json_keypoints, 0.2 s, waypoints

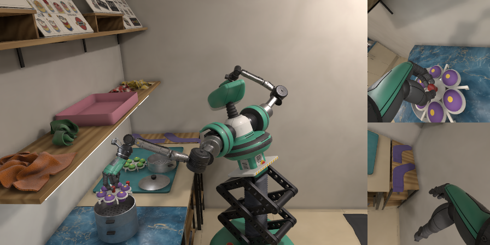R 418 -325 344, 1 0 -100, 100 0 1, 96, tips 15 -12 123, 21 106 124, 4 106 125, -13 107 122, -28 104 102. L 231 805 203, 2 4 -100, 0 -100 -4, 12, tips 16 -32 124, 25 -59 125, 6 -59 125, -10 -43 56, -22 -42 51. Base. Camera -886 1450 885, 67 -68 -31, -73 -68 -8
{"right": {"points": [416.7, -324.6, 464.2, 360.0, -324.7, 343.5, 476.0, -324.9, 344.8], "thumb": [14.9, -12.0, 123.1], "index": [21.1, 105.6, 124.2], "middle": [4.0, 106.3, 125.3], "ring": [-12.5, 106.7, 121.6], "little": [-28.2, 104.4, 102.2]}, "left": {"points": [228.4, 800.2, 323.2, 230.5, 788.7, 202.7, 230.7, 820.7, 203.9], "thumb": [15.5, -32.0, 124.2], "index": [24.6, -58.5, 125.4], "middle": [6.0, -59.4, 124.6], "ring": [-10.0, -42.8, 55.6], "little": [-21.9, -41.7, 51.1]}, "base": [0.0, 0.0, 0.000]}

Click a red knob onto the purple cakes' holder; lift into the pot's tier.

{"right": {"points": [417.9, -325.8, 463.8, 359.8, -325.7, 343.8, 475.8, -325.8, 343.8]}, "left": {"points": [193.7, 834.9, 317.0, 195.2, 830.0, 196.7, 194.1, 850.0, 197.5], "thumb": [18.5, -52.5, 116.7], "index": [21.6, -45.8, 120.3], "middle": [5.7, -52.5, 121.6], "ring": [-10.1, -43.1, 55.2], "little": [-21.2, -40.9, 51.5]}}
